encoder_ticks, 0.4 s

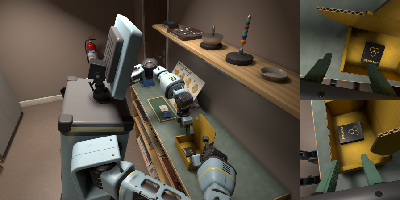R joints 103 51 -104 108 112 -44 -45, 448 -129 76, 2 63 -78, 100 -3 0, 44. L joints 118 19 -108 99 96 -74 76, 463 48 114, 9 -1 -100, -4 -100 0, 70. Torso joints 487. Base. Camera 79 -664 848, 21 81 -55, 96 -27 -3
3224,2632,863,3276,3319,1542,1537,44,3391,2262,821,3171,3136,1211,2908,70,487,0,0,2048

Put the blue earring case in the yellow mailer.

3221,2627,858,3270,3314,1541,1538,44,3430,2452,768,3274,3121,1214,2968,70,486,0,0,2048
